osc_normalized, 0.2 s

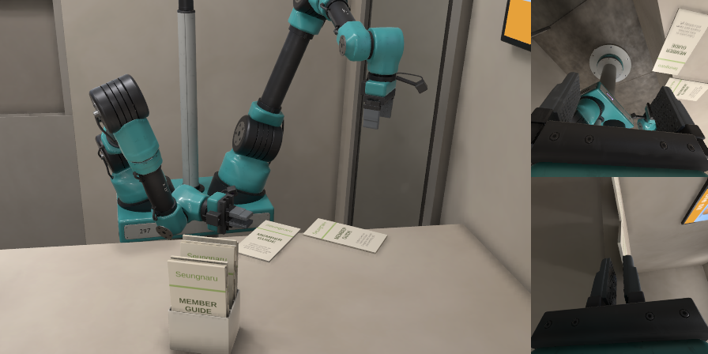R 422 88 1, 64 77 -2, 2 1 100, 13. L 420 433 259, -2 1 -100, 75 -66 -2, 94. Camera 1820 -218 733, -89 23 -39, 24 97 2

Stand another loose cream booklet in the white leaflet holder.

[0.019, 0.022, -0.001, 0.000, 0.000, 0.000, 0.50, 0.000, 0.000, 0.000, 0.000, 0.000, 0.000, -1.00]
